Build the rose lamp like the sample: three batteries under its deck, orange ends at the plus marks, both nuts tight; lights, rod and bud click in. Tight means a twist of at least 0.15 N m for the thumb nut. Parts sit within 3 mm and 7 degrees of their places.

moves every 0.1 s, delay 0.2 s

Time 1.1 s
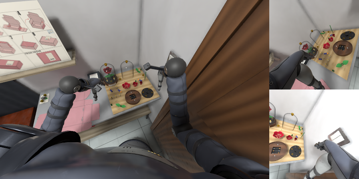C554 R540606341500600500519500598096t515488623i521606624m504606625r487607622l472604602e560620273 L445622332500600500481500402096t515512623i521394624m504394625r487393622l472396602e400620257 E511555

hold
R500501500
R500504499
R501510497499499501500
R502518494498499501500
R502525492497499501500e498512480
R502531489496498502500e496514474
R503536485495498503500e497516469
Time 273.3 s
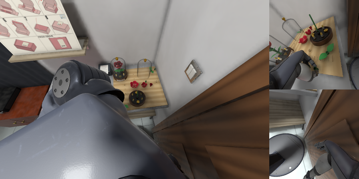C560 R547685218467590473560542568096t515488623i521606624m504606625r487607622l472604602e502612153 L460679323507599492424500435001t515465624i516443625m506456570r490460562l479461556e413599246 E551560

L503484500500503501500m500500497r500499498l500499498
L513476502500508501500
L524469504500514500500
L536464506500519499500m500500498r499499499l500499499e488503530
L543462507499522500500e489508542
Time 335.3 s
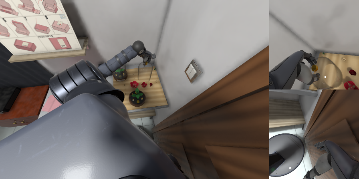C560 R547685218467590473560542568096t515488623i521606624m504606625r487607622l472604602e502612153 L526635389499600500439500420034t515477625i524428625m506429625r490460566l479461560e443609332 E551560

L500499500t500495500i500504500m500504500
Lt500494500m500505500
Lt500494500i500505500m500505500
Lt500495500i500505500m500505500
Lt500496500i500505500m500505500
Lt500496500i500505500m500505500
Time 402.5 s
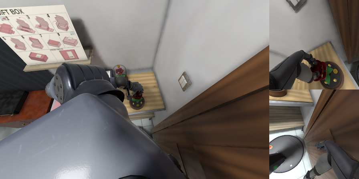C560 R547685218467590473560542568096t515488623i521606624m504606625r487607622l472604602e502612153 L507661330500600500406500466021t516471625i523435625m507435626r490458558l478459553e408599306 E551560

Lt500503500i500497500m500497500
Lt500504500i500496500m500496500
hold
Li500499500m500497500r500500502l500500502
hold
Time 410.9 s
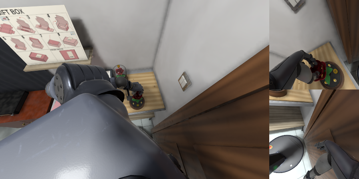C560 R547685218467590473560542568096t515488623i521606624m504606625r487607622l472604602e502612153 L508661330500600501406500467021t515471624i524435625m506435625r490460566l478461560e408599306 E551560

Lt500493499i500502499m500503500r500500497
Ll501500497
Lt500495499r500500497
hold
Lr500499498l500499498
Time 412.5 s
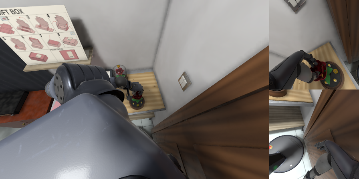C560 R547685218467590473560542568096t515488623i521606624m504606625r487607622l472604602e502612153 L507660330500600501406500467019t515470624i524436625m507436626r490459561l479460555e407598306 E551560

hold
hold
Lm500503499
hold
hold
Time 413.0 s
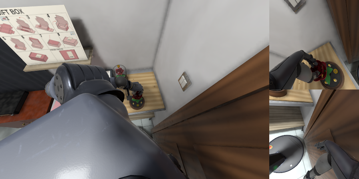C560 R547685218467590473560542568096t515488623i521606624m504606625r487607622l472604602e502612153 L507660330500600501406500467018t515469624i524437625m507437625r490459561l479460555e407598306 E551560

Lt500497500m500502500
Lt500499500i500501500m500501500
Lt500501500i500499500m500499500
Lt500503500i500497500m500497500
Lt500504500i500496500m500496500
hold
Li500498500m500497500r500500501l500500501
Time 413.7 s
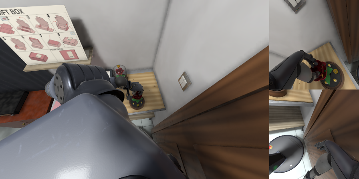C560 R547685218467590473560542568096t515488623i521606624m504606625r487607622l472604602e502612153 L507660330500600501406500467020t515471624i524436625m507436626r490459561l479460555e407598306 E551560

Lr500500502l500500502
Li500499500m500499500
Lr500500502l500500502
Lr500500502
Lr500500502l500500502
Lr500500502
Ll500501501
Lr500501501
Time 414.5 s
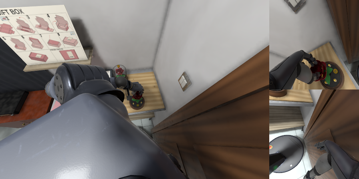C560 R547685218467590473560542568096t515488623i521606624m504606625r487607622l472604602e502612153 L507660330500600501406500467027t515474625i524432625m507432626r490459565l478460559e407598306 E551560

L500497500
L500489500l501500501
L500479500t500504500i500496500m500497500
L500467500
L497460505500498500500
L490461518499495500500
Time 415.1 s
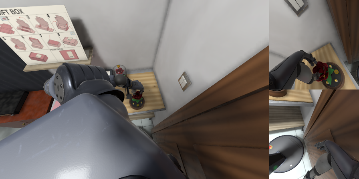C560 R547685218467590473560542568096t515488623i521606624m504606625r487607622l472604602e502612153 L507654330500600501406500467031t515476625i524430625m507430626r490460566l479461560e406596307 E551560

L481468532499493500500
L471479541500491500500e486482490
L462488544500489500500e491505469
L456492542500488501500e498524458
L453493537500489501500e501522462
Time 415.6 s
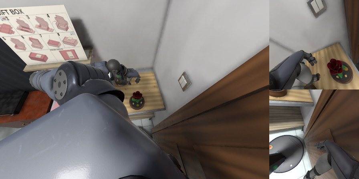C560 R547685218466590473560542568096t515488623i521606624m504606625r487607622l472604602e502612152 L497637345500600500410500456035t515478625i524428625m507429626r490460566l479461560e401585309 E551560

L449494532500489500500e503517466
L446496527500489500500e504516468
L444498521500489501500e505514470
L442499515501489501500e506512471
L440500509501489501500e507511471
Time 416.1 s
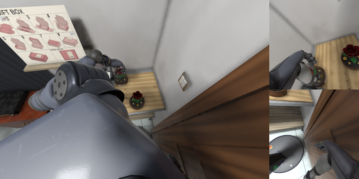C560 R547685218467590473560542568096t515488623i521606624m504606625r487607622l472604602e502612153 L470634363501600499422500438035t515478625i524428625m507429626r490460566l479461560e401595290 E551560

L440502502500489501500e505507472
L441505496500489501500e510511472
L450514493500490500500e512512475
L472528495499494500500e512511483
L490535498
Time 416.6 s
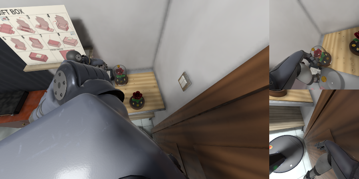C560 R547685218467590473560542568096t515488623i521606624m504606625r487607622l472604602e502612153 L438635365500600500436500423035t515478625i524428625m507429626r490460566l479461560e405601274 E551560

L498530500500499501500
L500519500
L501508500
hold
hold
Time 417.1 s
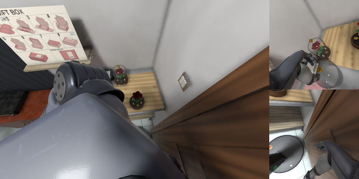C560 R547685218467590473560542568096t515488623i521606624m504606625r487607622l472604602e502612153 L432649364500600499440500420035t515478625i524428625m507429626r490460566l479461560e410606268 E551560

hold
hold
hold
hold
L500506500
L501512501
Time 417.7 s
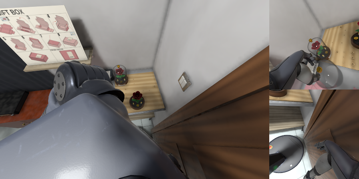C560 R547685218467590473560542568096t515488623i521606624m504606625r487607622l472604602e502612153 L433650364500600500439500420035t515478625i524428625m507429626r490460566l479461560e410607268 E551560

L501515502
L501516502501501500500
L501515500
L500512499
L500507499
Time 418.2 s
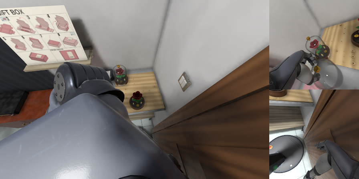C560 R547685218467590473560542568096t515488623i521606624m504606625r487607622l472604602e502612153 L433657365500600500439500421035t515478625i524428625m507429626r490460566l479461560e412608269 E551560

L500504500
hold
hold
L500500500t500494500i500504500m500505500
Lt500493500i500505500m500506500
Li500505500m500506500
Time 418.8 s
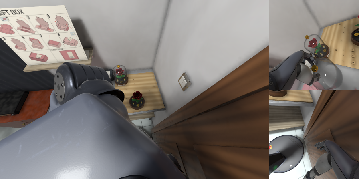C560 R547685218467590473560542568096t515488623i521606624m504606625r487607622l472604602e502612153 L433660365500600500439500421035t515478625i524428625m507429626r490460566l479461560e413610269 E551560

Lt500495500i500505500m500506500
Lt500495500i500505500m500506500
Lt500500499i500505500m500506500
Lt500501499i500506500
Li500506500m499501499
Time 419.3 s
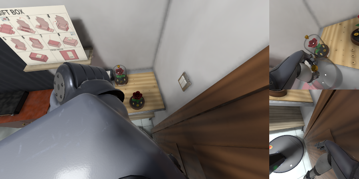C560 R547685218467590473560542568096t515488623i521606624m504606625r487607622l472604602e502612153 L433659365500600500439500421020t515471625i524436626m507437626r490460566l479461560e413610269 E551560

Lt500499500i500506500
Lt500496499i499502499m499504498
Lt501490498i499503498m500507498r500499498l500500498
Lt501487497i498504498m500507498r500500497
Li499505498l501500497
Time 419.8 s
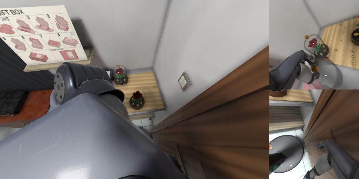C560 R547685218467590473560542568096t515488623i521606624m504606625r487607622l472604602e502612153 L433660365500600500439500421018t515473624i524442626m506439625r490460566l479461560e413610268 E551560

Lr500500497
Lt501488497m500506498r500500497l501500497
Lt501487497r500500497
Lr500500497l500500498
L500499500i499505498r500500497l500500498
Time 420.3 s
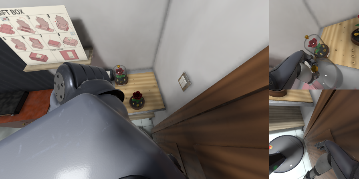C560 R547685218467590473560542568096t515488623i521606624m504606625r487607622l472604602e502612153 L433660365500600500439500421015t515472624i524442625m506441625r490460562l479461556e413610268 E551560

L500496500t501487496m499507497l500500498
L500492500t501486496i499506498r499499498l500499498
L500485500l500499498
L501479500t501485496i498507498m500508497
L501473500r500499499l500499499
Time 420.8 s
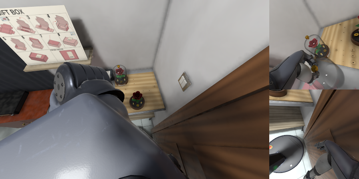C560 R547685218467590473560542568096t515488623i521606624m504606625r487607622l472604602e502612153 L433658364500600500439500421015t515471624i524441625m506441625r491460558l479460553e412609268 E551560

L502469499r500499499
L510468495500506500500l500499499
L520469491499513500500
L527471487499516500500t500485495m500508496r500498499
L531473485500517500500
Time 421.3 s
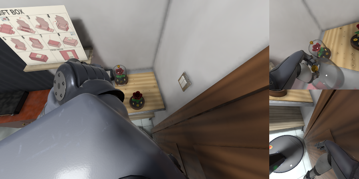C560 R547685218467590473560542568096t515488623i521606624m504606625r487607622l472604602e502612153 L435644364500600501436500423015t515470624i523441625m506441626r490459557l478459551e408605269 E551560

L534474484500517500500
L535475484500516500500
L535477484500516499500e497499515
L535477484499517499500e505510519
L535477484499517500500e506510522
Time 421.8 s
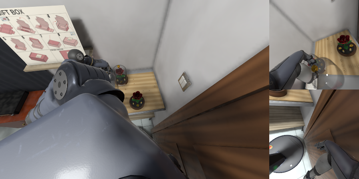C560 R547685218467590473560542568096t515488623i521606624m504606625r487607622l472604602e502612153 L452629356499600501416500446014t515470624i523441625m507441625r490457556l478458551e403599274 E551560

L535478484500516500500
L536480484500516500500
L536480483500517500500
L536480483499517499500
L537481483499516499500
